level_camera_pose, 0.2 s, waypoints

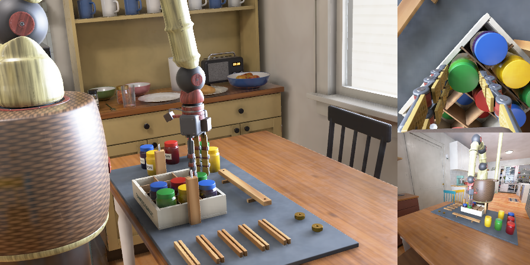R -36 490 1354, 1 100 -1, -39 0 -92, 49. Camera 608, -2 26 96, 100 7 0
R491623588501600499461500408049

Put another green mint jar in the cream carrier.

R491624588501600499461500408058
